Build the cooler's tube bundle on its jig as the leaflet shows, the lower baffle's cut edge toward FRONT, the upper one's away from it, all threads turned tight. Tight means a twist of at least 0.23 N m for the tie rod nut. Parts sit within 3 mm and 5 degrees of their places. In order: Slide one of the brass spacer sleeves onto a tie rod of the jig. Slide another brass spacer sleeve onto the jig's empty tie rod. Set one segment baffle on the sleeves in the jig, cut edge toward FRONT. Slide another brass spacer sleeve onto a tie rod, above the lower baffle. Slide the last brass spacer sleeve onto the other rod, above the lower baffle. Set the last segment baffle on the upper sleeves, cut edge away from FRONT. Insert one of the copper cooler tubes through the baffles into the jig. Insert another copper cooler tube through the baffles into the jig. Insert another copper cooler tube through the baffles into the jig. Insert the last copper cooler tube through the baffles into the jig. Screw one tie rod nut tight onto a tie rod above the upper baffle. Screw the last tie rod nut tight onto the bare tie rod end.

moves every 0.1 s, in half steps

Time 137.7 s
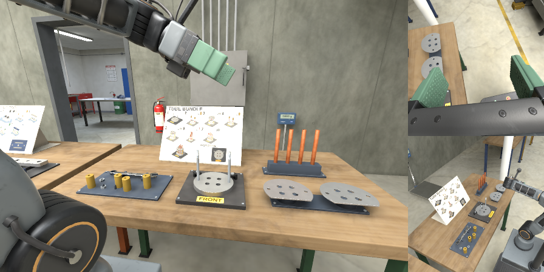C517 R508497334581550470473488405094e430476272

hold
B500500496
B500500487
B500500473
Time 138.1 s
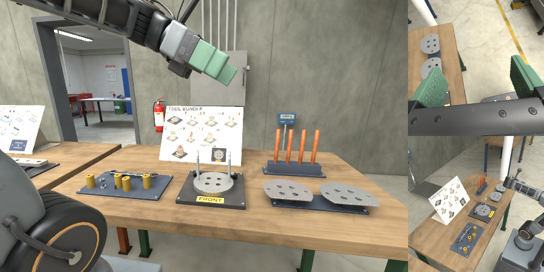C517 R509497332581550469471488405094e430476272

B500500460
B500500448
R501500498 B500500438
B500500431
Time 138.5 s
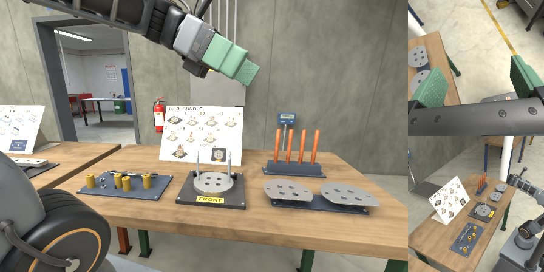C517 R516497321575550456456488411094e429476274

B500500425
B500500423
B500500421
B500500424
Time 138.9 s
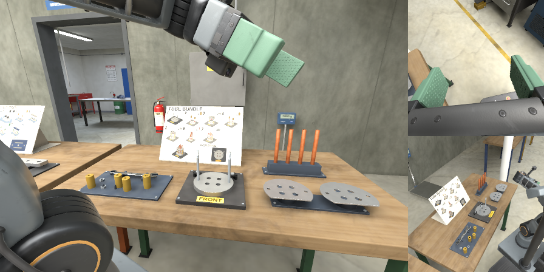C517 R523497302563550440437488423094e427476276

B500500428
B500500434
B500500442
B500500454
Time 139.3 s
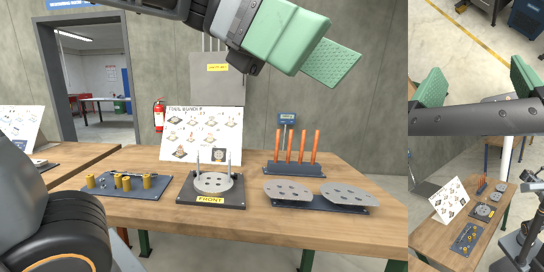C517 R525497287551550430424488436094e426476279

B500500466
B500500479
B501500493
R501500503 B505500511
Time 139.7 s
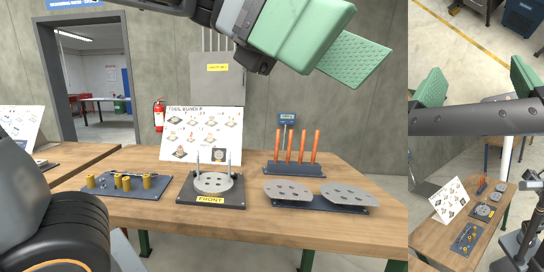C517 R525497282547550427421488440094e426476280

R501500503 B512500530
B519501548
R501500503 B524501560
B526502565
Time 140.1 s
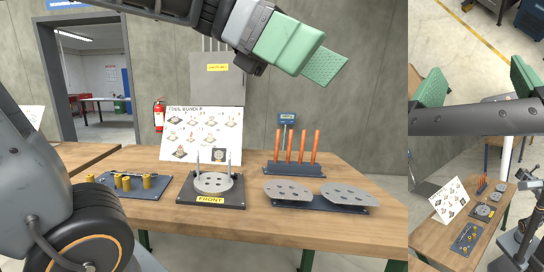C517 R530497301557550435430488429094e432476283

B526502562
B522501552
B516501537
B509500519
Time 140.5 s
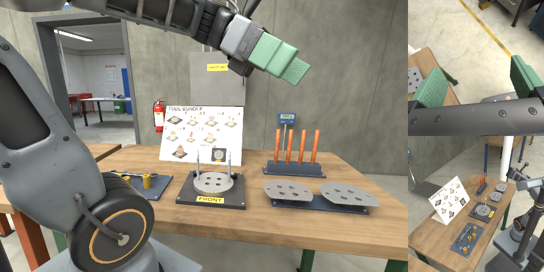C517 R532497320566550443441487420094e438476289

hold
hold
hold
hold
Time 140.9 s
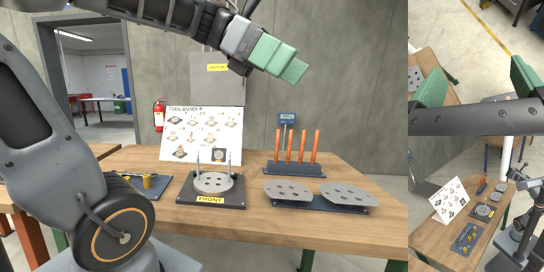C517 R532497320566550443441488420094e438476290

hold
R505502518502496501460
R510504541506494502460
R510514573521494500460
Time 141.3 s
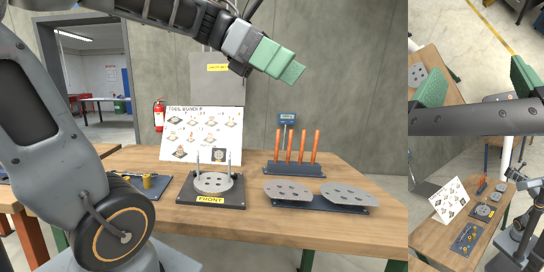C517 R534497326567552447443490418092e440476291

R502526593540496498500
R484538598563502499460
R468546593579514502466
R457548583586524508500
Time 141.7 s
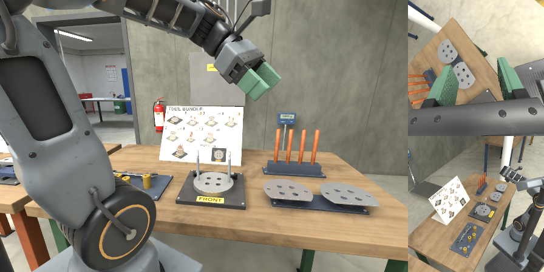C517 R530506346565571472438528427056e445474292

R451550575586530515500
R445552567581538522500
R440552563576542526500
R437552560571548533500
